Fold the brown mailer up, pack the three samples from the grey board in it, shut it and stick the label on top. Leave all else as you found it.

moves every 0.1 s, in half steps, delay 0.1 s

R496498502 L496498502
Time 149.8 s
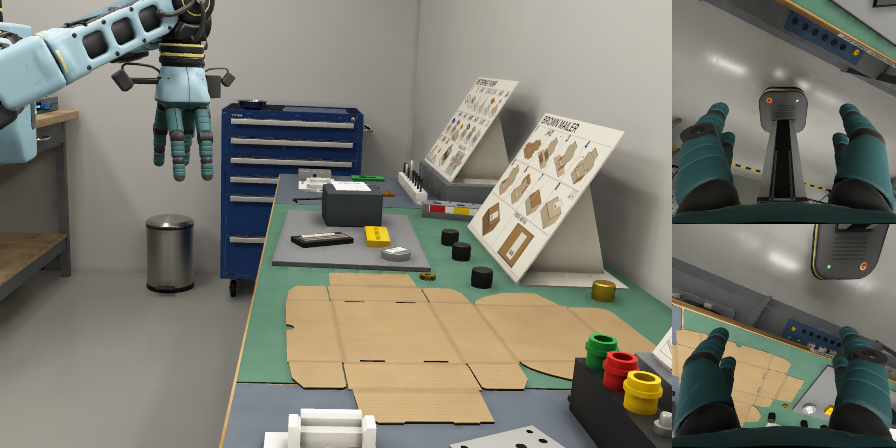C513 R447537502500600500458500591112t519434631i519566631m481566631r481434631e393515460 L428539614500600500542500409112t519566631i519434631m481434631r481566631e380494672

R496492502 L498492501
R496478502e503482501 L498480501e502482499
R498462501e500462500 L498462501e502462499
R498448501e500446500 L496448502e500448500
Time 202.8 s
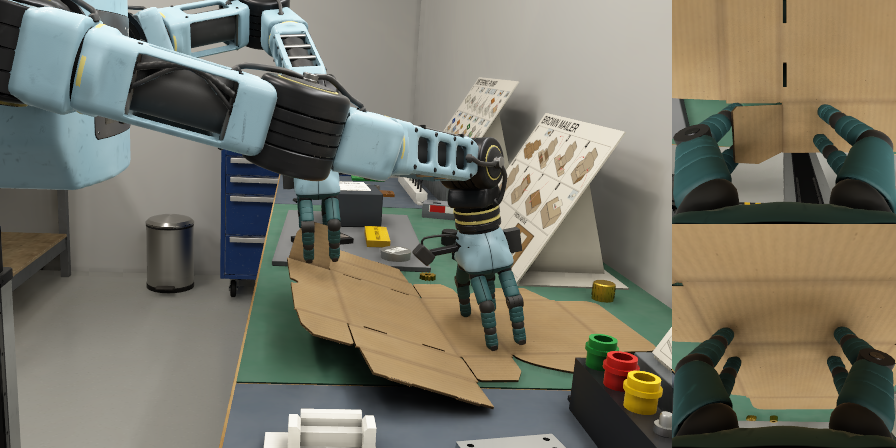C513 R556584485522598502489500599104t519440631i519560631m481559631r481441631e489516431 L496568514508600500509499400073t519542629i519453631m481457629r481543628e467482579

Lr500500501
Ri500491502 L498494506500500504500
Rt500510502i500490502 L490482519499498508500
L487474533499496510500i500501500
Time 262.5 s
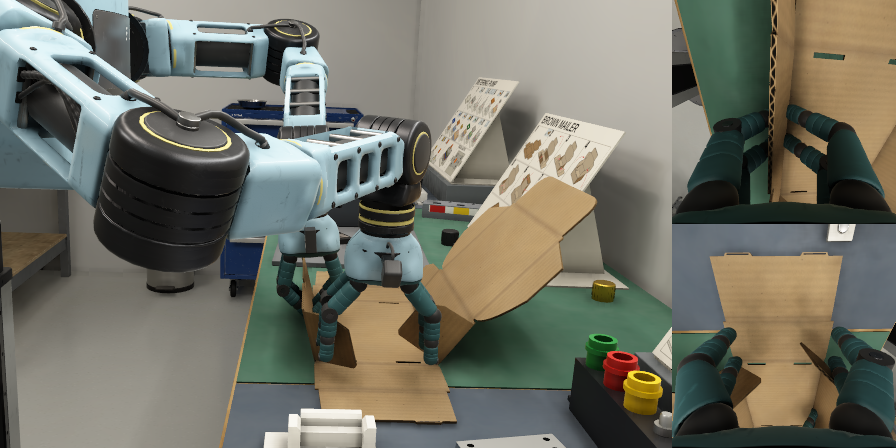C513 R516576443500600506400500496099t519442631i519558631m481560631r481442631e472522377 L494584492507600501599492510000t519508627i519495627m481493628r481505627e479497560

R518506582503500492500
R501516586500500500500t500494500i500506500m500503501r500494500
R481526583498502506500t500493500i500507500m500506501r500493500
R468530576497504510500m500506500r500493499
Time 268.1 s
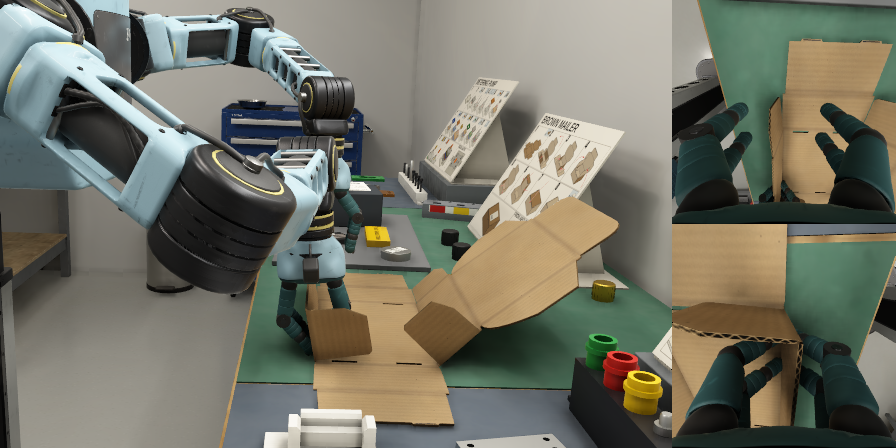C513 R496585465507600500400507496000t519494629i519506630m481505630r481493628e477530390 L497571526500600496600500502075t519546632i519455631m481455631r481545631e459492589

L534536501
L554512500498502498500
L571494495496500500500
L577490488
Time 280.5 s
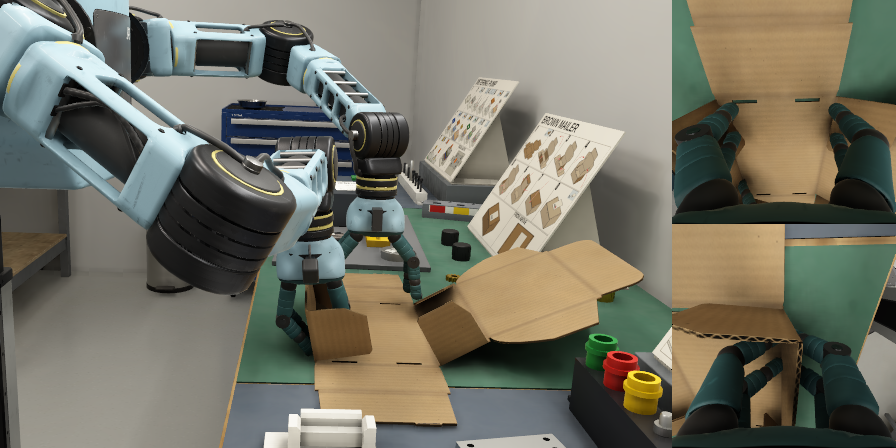C513 R496585464507600500400507495000t519494629i519506630m481505630r481493627e477530389 L516579507503600496600497500091t519553631i519446631m481443632r481560631e476497567

L504478546501500492500t500490500i500510500m500510500r500488500
L503484540t500496500i500504500m500504500
L501486536502500496500m500503500r500497500
L501484536500500496500m500503500r500496500
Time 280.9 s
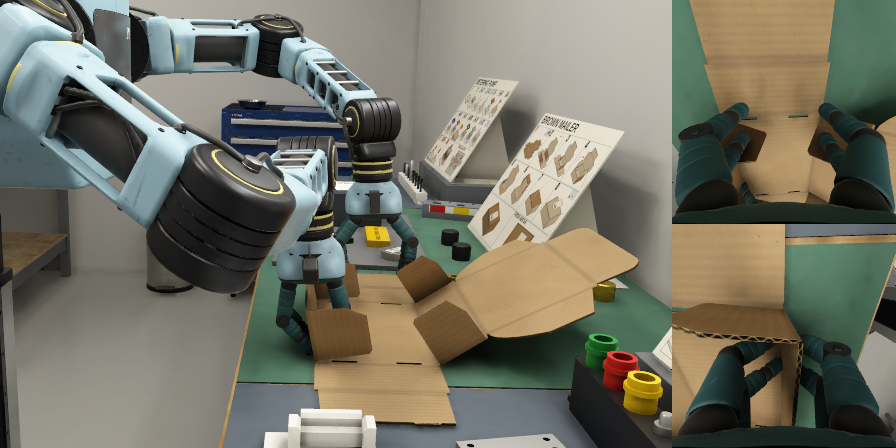C513 R496585465507600500400507496000t519494629i519506630m481505630r481493628e477530389 L517575515508600496600492500073t519544631i519455631m481452632r481548631e471494576

L502470530t500497500i500505500m500504500r500496500
L500450524t500500499i500500499r500497500
L501422514t500496500i500507500m500505500r500494500e483462515
L499404508t500502500i500498500m500500499r500499500
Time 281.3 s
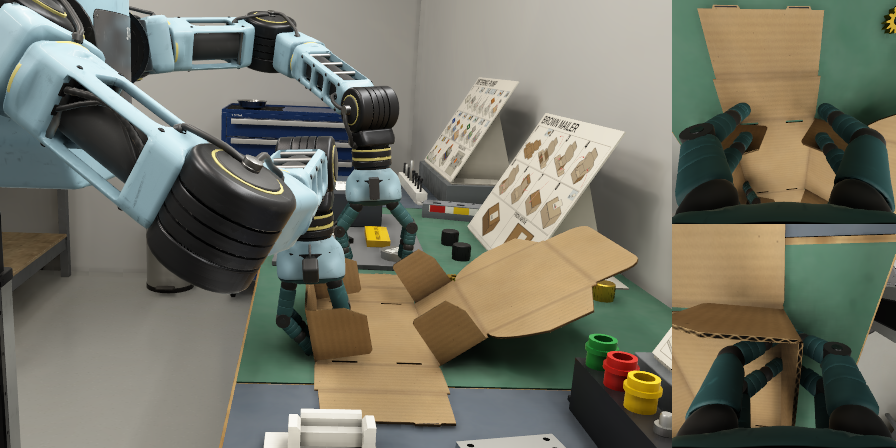C513 R496585465507600500400507496000t519494629i519506630m481505630r481493628e477530389 L518568520509599496600491500069t519543631i519458631m481456632r481544631e468491580

L498422502
L498452500
hold
Rt500523487i500461462r500531477
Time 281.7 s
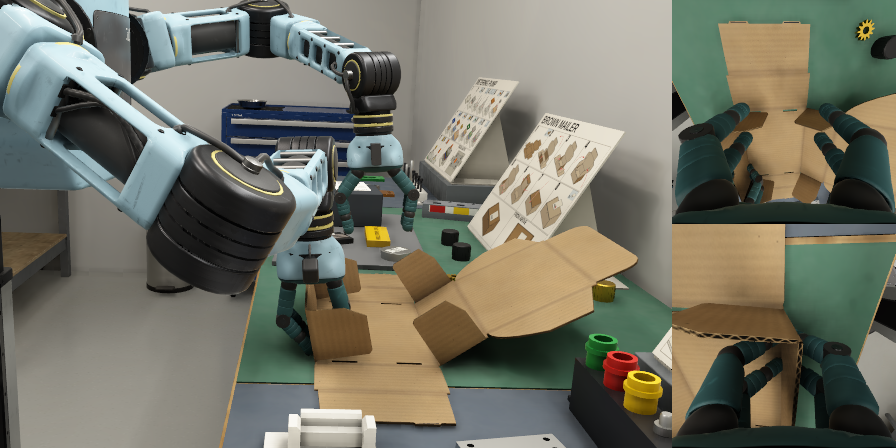C513 R496585465508600500400508496000t519494629i519506630m481505630r481493628e477530389 L518558520509599496600491500072t519545631i519456631m481455631r481544631e466487581

hold
hold
R500502502 L498500502 B500500499
R500502506 L496500506500498498500 B500500496
R499502510500498500500 L491500513500496498500 B501500493
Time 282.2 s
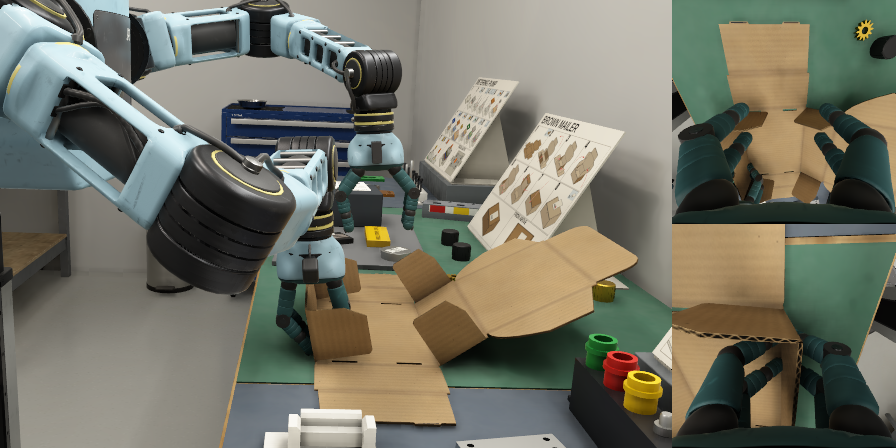C513 R496585465507600500400507496000t519494629i519506630m481505630r481493628e477530389 L518558520509599496600491500073t519545631i519456631m481455631r481544631e466486581

R499502516500496500500 L486500521500494500500 B502500489
R497502520500492500500 L482500527500494500500 B502500485
R496502526502492500500 L480500533500492500500 B502500481
R497502530502490500500 L478498537502490500500 B502500479
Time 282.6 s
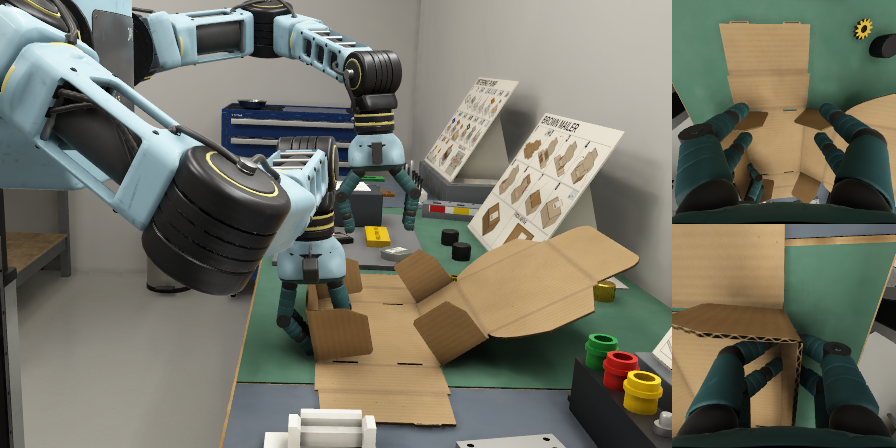C513 R496585464508600500400508496000t519494629i519506630m481505630r481493628e476530390 L518558520510599496600490499073t519545631i519456631m481455631r481544631e468487582

R495502532502490502500 L475498541502488500500 B503500478
R495502534500488502500 L473498543502488500500 B503500477
R496502536500488500500 L474500544500488500500 B503500477
R496502534500490500500 L475500542500490502500 B502500478
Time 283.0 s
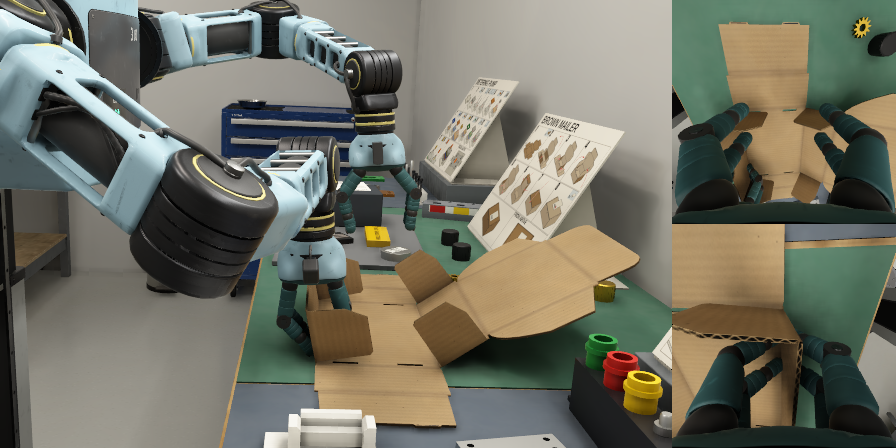C513 R496585464507600500400507497000t519494629i519506630m481505630r481493628e474531390 L518558519510599496599490499073t519545631i519456631m481455631r481544631e471487583

R495502532502490500500 L475500539500490502500 B502500480
R495502530502492500500 L478498535500490500500 B502500482
R496502526502492500500 L480498531500492500500 B502500485
R495502520500494500500 L484498525500494500500 B501500488
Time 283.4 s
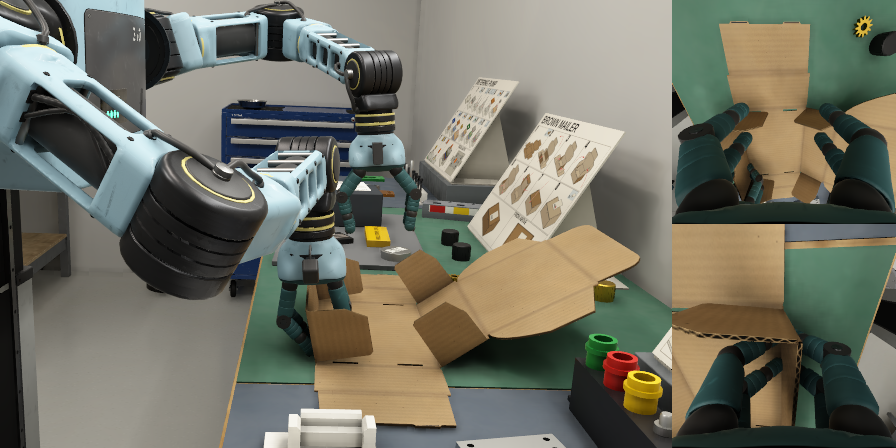C513 R496585464507600500400507497000t519494629i519506630m481505630r481493628e471532390 L518558519510599496599490499073t519545631i519456631m481455631r481544631e472488585

R497502514 L488500519 B501500492
R497502508
R496502504 L494500505500498500500
hold
